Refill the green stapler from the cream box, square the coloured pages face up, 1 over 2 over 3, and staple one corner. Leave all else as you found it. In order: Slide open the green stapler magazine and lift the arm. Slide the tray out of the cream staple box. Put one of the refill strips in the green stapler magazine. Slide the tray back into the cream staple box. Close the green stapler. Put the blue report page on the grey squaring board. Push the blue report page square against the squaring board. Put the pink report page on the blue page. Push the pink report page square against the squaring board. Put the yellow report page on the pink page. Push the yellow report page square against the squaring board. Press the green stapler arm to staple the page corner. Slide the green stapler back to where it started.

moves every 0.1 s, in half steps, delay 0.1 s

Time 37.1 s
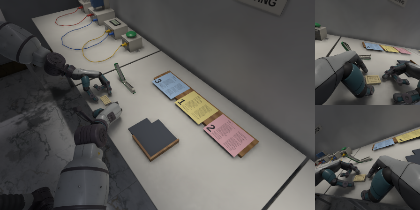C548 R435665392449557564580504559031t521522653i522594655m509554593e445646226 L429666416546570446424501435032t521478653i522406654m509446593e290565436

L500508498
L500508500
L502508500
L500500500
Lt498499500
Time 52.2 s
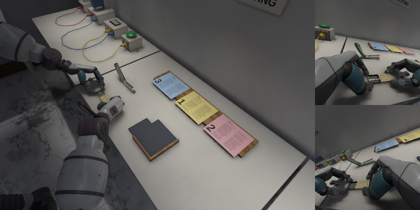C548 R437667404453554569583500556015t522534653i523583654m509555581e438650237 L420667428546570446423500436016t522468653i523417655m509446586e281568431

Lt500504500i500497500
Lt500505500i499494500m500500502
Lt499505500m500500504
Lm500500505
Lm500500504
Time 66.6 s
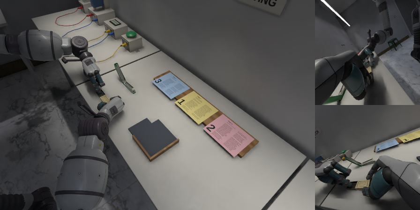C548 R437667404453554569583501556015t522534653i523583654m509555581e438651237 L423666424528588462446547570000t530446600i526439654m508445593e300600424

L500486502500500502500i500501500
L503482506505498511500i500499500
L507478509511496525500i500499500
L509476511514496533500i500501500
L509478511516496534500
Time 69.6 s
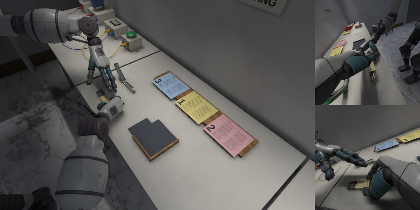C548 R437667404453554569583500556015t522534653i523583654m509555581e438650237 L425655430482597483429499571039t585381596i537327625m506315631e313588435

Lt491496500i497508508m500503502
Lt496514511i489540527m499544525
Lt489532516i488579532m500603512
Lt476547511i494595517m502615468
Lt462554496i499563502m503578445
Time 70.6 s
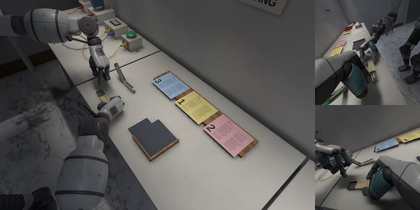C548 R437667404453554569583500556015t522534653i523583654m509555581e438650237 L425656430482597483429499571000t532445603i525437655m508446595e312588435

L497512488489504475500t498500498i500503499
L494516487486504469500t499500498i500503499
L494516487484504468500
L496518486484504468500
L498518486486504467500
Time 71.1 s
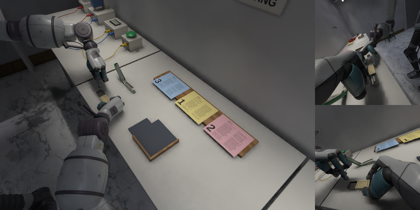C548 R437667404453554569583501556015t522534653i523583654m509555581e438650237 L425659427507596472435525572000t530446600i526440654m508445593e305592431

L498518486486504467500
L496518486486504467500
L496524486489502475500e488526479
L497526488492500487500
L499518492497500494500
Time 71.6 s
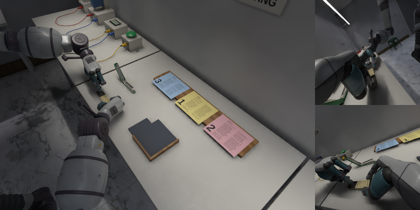C548 R437667404453555569583500556015t522534653i523583654m509555581e438650237 L425664423528589463446546570000t530446600i526440654m508445593e301599425

L500508496
hold
hold
hold
L500502502
L500504500
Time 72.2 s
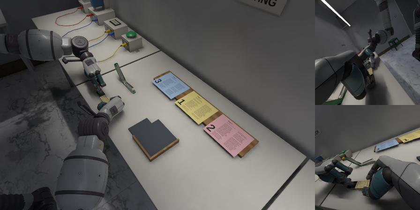C548 R437667404453554569583500556015t522534653i523583654m509555581e438650237 L425665422529588463446547570000t530446600i526440654m508445593e301600425

L500506500
L500506500
L500504500
L500504500
L500506500
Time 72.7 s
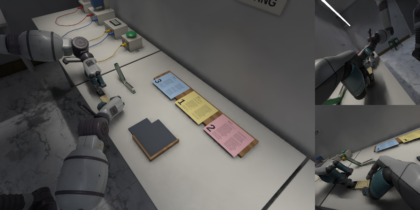C548 R437667404453554569583500556015t522534653i523583654m509555581e438650237 L425666422529588463446547570000t530446600i526440654m508445593e301600424

L500500500
hold
hold
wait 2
Li500501500
hold
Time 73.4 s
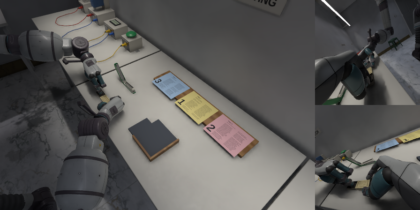C548 R437667404453554569583500556015t522534653i523583654m509555581e438651237 L425666422528588463446547570000t530446600i526440654m508445593e301600424

Li500502499
L498502500
hold
Li500499500
L498500502
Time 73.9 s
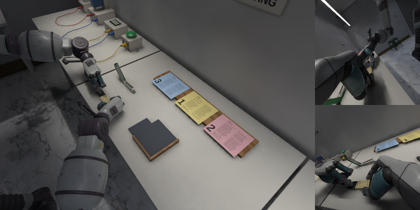C548 R437667404453554569583500556015t522534653i523583654m509555581e438650237 L425666422529588463446547570000t530447600i526441653m508445593e301600424

L496500502
hold
L498502500i500498501
hold
hold
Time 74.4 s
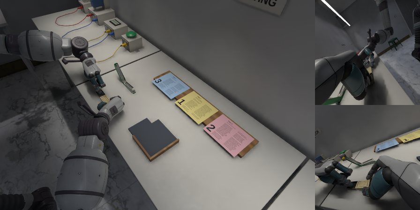C548 R437667404453554569583500556015t522534653i523583654m509555581e438650237 L424666423528588463446547570000t530446600i526440654m508445593e300600424

Li499500500
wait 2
L500498500i500501500
L500494500
L500488500
L500484502500500502500
L503482508506498513500
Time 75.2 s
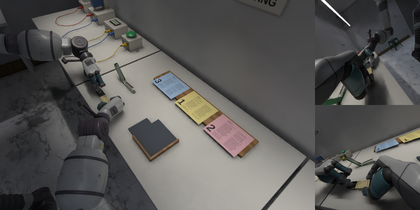C548 R437667404453554569583500556015t522534653i523583654m509555581e438651237 L424665423528588463446547570000t530446600i526440654m508445593e300599425

L506480513511498527500
L508476515514496535500
L508478515516496534500
L506478515516496534500
L506478515514496535500
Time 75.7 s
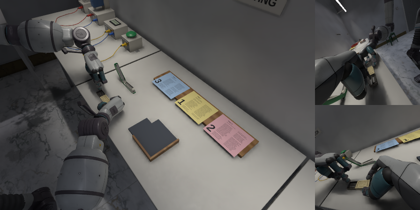C548 R437667404453554569583500556015t522534653i523583654m509555581e438651237 L425660426506596473435524572000t530446600i526440654m508445593e305591431

L506480517514496535500
L508482515516496532500
L507486509510496521500
L502494504
hold
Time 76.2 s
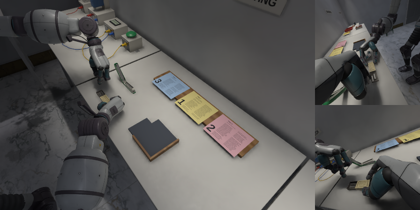C548 R437667404453554569583501556015t522534653i523583654m509555581e438651237 L425655430482597483429499570000t530446600i526440654m508445593e313588435

hold
hold
Lt499499509i498490503
Lt497508533i496467505
Lt494537550i496446502
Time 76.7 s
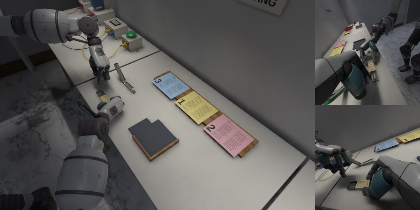C548 R437667404453554569583500556015t522534653i523583654m509555581e438650237 L425655431482597483429499570000t530445606i525434656m508445593e313588435

Lt493559541i498448497
Lt495557518i500463494
Lt498532501
Lt499514497
hold
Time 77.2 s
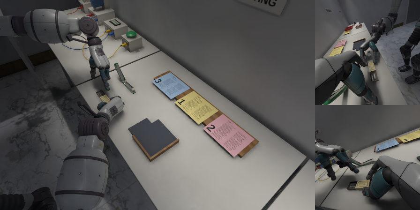C548 R437667404453554569583500556015t522534653i523583654m509555581e438650237 L425656430482597483429499570081t522510653i522371653m508445593e312588435

Lt500497500i500501500
L500502496498500502500t500491501i500505501
L501504494497500506500t500489501i500508502
L501506492495500507500t500489500i500509501
L503506492495500507500t500489500i500510501
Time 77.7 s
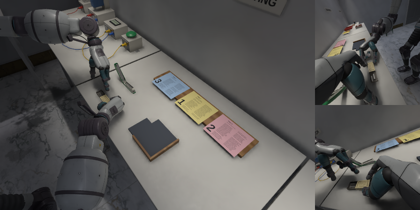C548 R437667404453554569583500556015t522534653i523583654m509555581e438651237 L425656430480596482429498570071t522502653i522377654m508445593e314589435

L501506492495500507500t500489500i500510500e512500503
L501504492495500507500t499489500i499510500
L501504494497500506500t500489500i500510500
L501506492495500507500t500489500i500510500
L499506492495500507500t500490500i500511500
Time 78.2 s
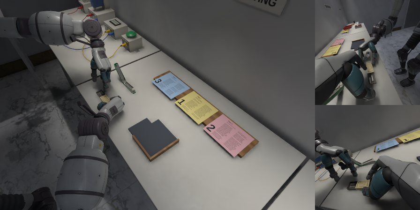C548 R437667404453554569583500556015t522534653i523583654m509555581e438651237 L425657427474594477429498570045t521485653i522394655m508445593e317590435

L501506492495500507500t500491500i500511500
L501504492497500506500t500492500i500511500
L501504492495500507500t500492500i501511500
L501506492495500507500t500491500i501511500
L501508492495498507500t500491500i501511500
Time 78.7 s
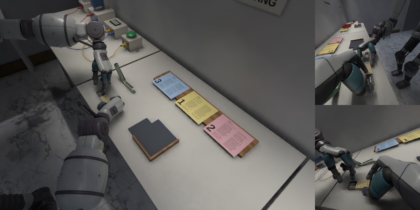C548 R437667404453554569583500556015t522534653i523583654m509555581e438651237 L425658425469591473429497571022t521471653i522411655m508445593e321592435

L499506492497498506500t500490500i501511500
L501506492497500506500t500490500i501511500
L501506494496500504500t500491500i501506500
L504506496t500496500i501505500
L502506496t500498499i500504499
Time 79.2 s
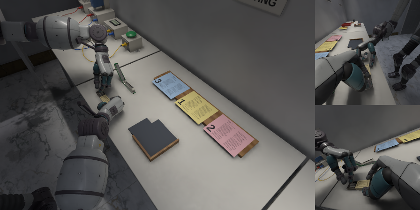C548 R437667404453554569583500556015t522534653i523583654m509555581e438651237 L425660423465588469429496570001t521457654i524426655m508445593e323593434

L502508496t501491497i502512497m500500497
L502510498t500498499i500502499m500500499
L502508498t500493498i501506498m500500498
L502508498t501489496i502510496m500500496
L502508498t501487496i502512496
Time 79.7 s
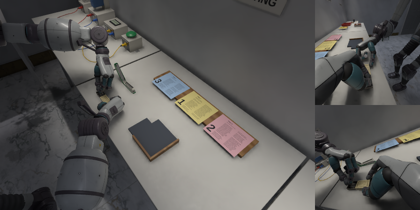C548 R437667404453554569583500556015t522534653i523583654m509555581e438650237 L425662422465588469429496570000t522451651i525434653m508445591e323594434

Lt501492497i501507497m501500496
L500506500t501500500i500499500m501500496
L500506500t499506502i499493502m500500506
L500506500
hold
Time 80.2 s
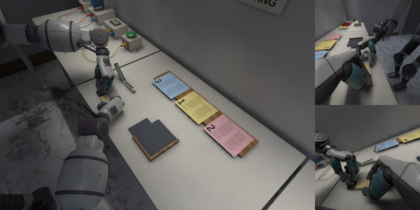C548 R437667404453554569583500556015t522534653i523583654m509555581e438651237 L426664422465588469429496570000t521453652i525430654m509446590e324595434

hold
hold
L500502500t501500500i500501500
L500504500
L500506500
L500506500
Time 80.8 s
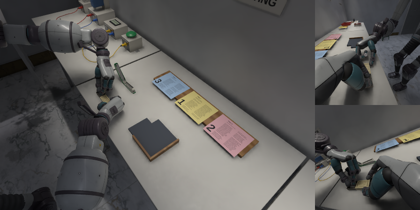C548 R437667404453554569583500556015t522534653i523583654m509555581e438651237 L426665422465588469429496570000t522455653i524429655m508445593e324595433

L500508500
L500506500
L500506500
Lt499500500
hold
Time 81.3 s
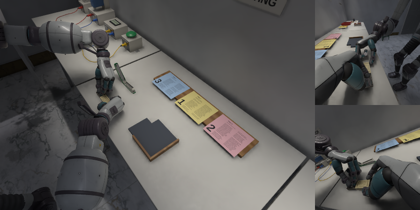C548 R437667404453554569583500556015t522534653i523583654m509555581e438650237 L426666422465588469429496570000t522455653i524429655m508445593e324596433

hold
Li500499500
Lt499498500i500503500
Lt499496500i500504500
Lt500496500i501505500
Lt500496500i500504500
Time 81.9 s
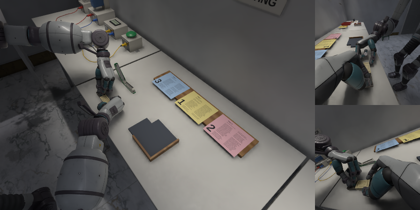C548 R437667404453554569583500556015t522534653i523583654m509555581e438651237 L426666422465588469429496570000t521452653i525432655m508445593e324596433

Lt500500499i500501500
Lt500497498i500504498m500500498
Lt500493498i501507498m500501496
hold
Lm500500496
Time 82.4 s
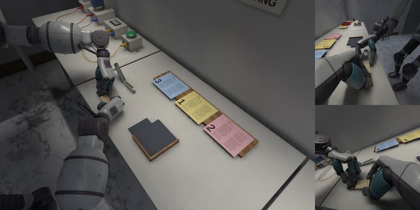C548 R437667404453554569583500556015t522534653i523583654m509555581e438651237 L426666422465588469429496570000t521452653i525434655m508446590e324596433

Lm500500496
hold
Lm500500496
hold
L500500500m500500496
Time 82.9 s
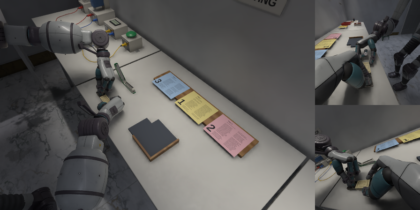C548 R437667404453554569583500556015t522534653i523583654m509555581e438651237 L426666422465588469429496570000t522451653i525434655m508446584e324596433

L500496500
L500490500m500499498
L500484500t501495499i501504499m500499500
L500480500t501496499m500500502
L500480500m500500503
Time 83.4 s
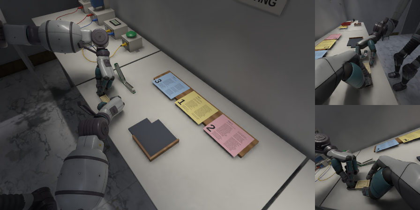C548 R437667404453554569583500556015t522534653i523583654m509555581e438651237 L426664422465588469429496570000t521451653i525434655m508445581e323595434

L500486500
L500494500m500500502
Lt500496499
Lm500500502
Li500504499m500500502
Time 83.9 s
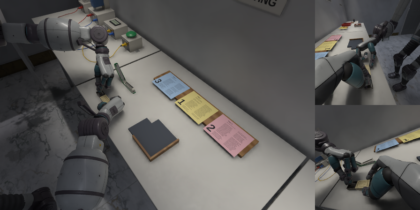C548 R437667404453554569583500556015t522534653i523583654m509555581e438651237 L426661422465588469429496570000t521451653i525435655m508445586e323594434

Lt500495499
Li501505499
hold
Lt500497499i500502499m500500501
Li499500500m500500503
Lt501498499i500499500m500500504
Lt500497499m500500504
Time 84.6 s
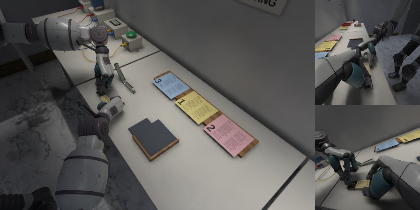C548 R437667404453554569583500556015t522534653i523583654m509555581e438651237 L426661422465588469429496570000t521452654i525435655m508445589e323594434

Lt501496499i501502500
Lt500497499i500499500
Lt500495499i500501500
Lt500494499i500504499m500500498
L504496504m500500496
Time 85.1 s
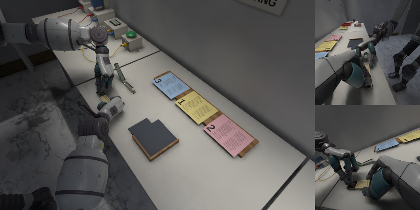C548 R437667404453554569583500556015t522534653i523583654m509555581e438651237 L426661422465588469429496570000t521450653i525433656m508445592e323594434

L520482514t501496499i501504499
L535472522t500499499i500501499m500500499
L549470523501500494500m500500502e535492508
L556476518504498485500m500500503
L564480513509496477500t500498499i500498500m500500503
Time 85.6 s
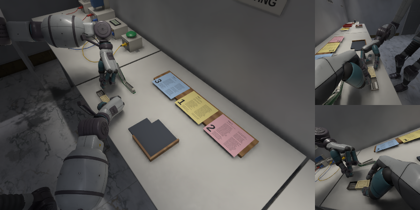C548 R437667404453554569583501556015t522534653i523583654m509555581e438651237 L434656426467590470428498570000t520452654i525436655m508445589e330593435

L567486507511494471500
L569488504513494468500t501497499i500498500
L565490509511494471500t501496499
L556498516509496477500
L545506525508496485500
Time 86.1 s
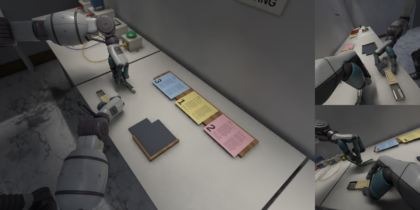C548 R437667404453554569583500556015t522534653i523583654m509555581e438651237 L452653429491597478426509567000t521453653i525436655m508445592e334596434

L540506530507498489500
L533506528505498491500t500497499
L520504514
hold
L500498500502500500500i500498500
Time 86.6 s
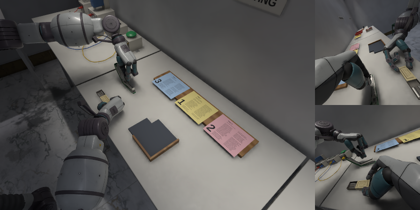C548 R437667404453554569583501556015t522534653i523583654m509555581e438651237 L460654435499598481426511566000t521453653i526437655m508445592e339597433

hold
hold
Lm500500499
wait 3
Li500497501
hold
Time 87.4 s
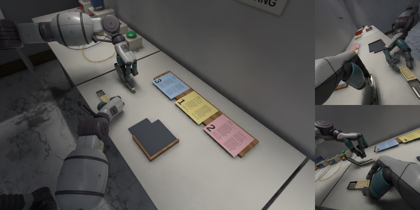C548 R437667404453554569583500556015t522534653i523583654m509555581e438651237 L460654435499598482426511566000t521453653i526436655m508445591e338597433

Li500498500
Lt501496498i501502499m500500499
L485498490498500502500t500498499i500500499e486492504
L465494476495500507500t500503500i499493501m500500501e470488505
L451492473495502509500t500507500i499487501m500500502
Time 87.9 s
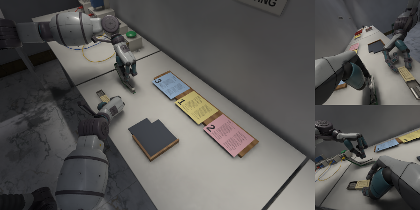C548 R437667404453554569583500556014t522534653i523583654m509555581e438650237 L457653433497598481426510566000t520453653i526436655m508445590e335596434

L445498476495502509500t500507500i498483502m500500503
L444502488497502508500i498490500
L445504498499504508500i499498499m500500501
L446504502501504506500t501500500
L444508502503504506500t501499500i500502499
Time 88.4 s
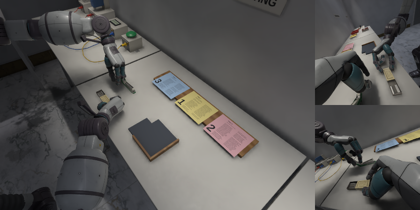C548 R437667404453554569583501556015t522534653i523583654m509555581e438650237 L442654430490597480427506568005t521460653i524424655m508445593e324593435

L444508502503504508500
L444506504503504508500i500501500
L444506502503504508500t500499500
L446506502503504508500
L462504502i500501500
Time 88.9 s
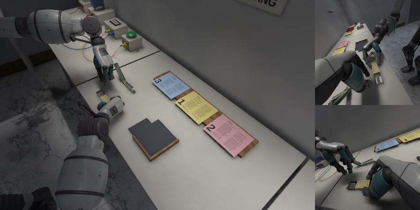C548 R437667404453554569583500556015t522534653i523583654m509555581e438650237 L427655430483597484429500570003t521459653i524425655m508445593e314589435

L482502502
Le500492504
hold
hold
hold
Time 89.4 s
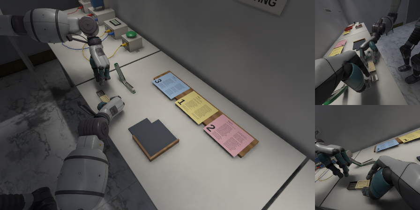C548 R437667404453554569583501556015t522534653i523583654m509555581e438650237 L425655431482597484429499571002t521458653i524426655m508445593e313587435

hold
Lt509496501i499490501m500500503
Lt539480494i500458500m499495525
Lt558460478i505424486m497452559
Lt551443459i510421472m497387543
Lt518438448i510446470m499380506
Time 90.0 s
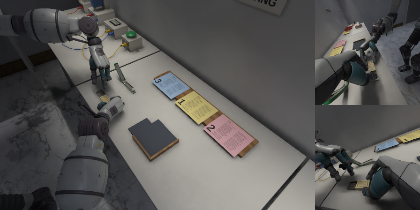C548 R437667404453554569583500556015t522534653i523583654m509555581e438650237 L425655431482597483429499571018t573431641i526366650m506420644e313587435

Lt491451459i509474480m501422477
L500500500t494477477m501475483
Lt494493494i500505505m501499498
Lt498512510i492533524m499532516
Lt489529517i488571533m500594513
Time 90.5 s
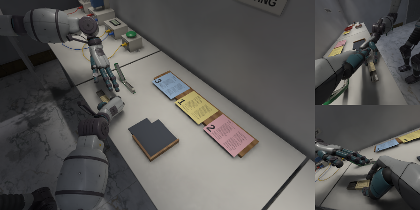C548 R437667404453554569583500556015t522534653i523583654m509555581e438650237 L425655430482597484429499571029t578375593i535332629m506321636e313587435

Lt476545514i492593521m502613473
Lt461553499i497573506m503583442
Lt467542492m503533451
Lt480522492
Lt491508496m500502494
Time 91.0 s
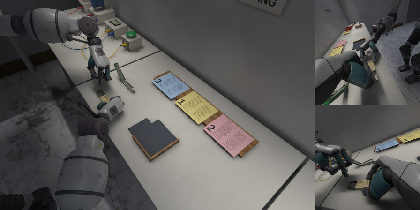C548 R437667404453554569583500556015t522534653i523583654m509555581e438650237 L425655431482597484429499571000t537440605i524431656m508445597e313587435

Lt498502498
L498504496495502491500t498502498i500502499m500500498
L495512491490504479500t498502498i500502499
L491516489486504469500t498501498i501505498
L490516487486504467500i501503499
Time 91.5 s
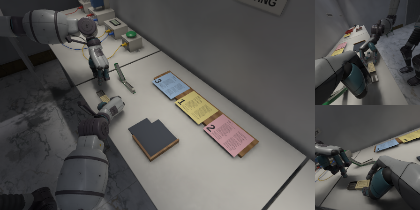C548 R437667404453554569583501556015t522534653i523583654m509555581e438650237 L425657429491597479431509572000t531445600i525436655m508446593e308589433

L491516489486504467500i500502500
L492518487484504468500t499500500i500501500
L493520489484502468500i500502500
L493520489486502467500
L495522489489504473500i500502499
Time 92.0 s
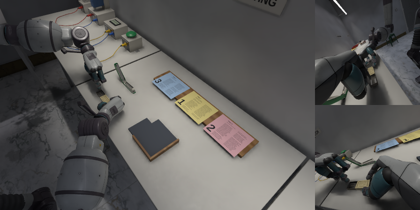C548 R437667404453554569583501556015t522534653i523583654m509555581e438650237 L424661425519592467440538571000t530445600i526439654m508446593e300596427

L495526489492502483500i500501500e494520487
L497520490e499510494
L500510496500500498500
hold
hold
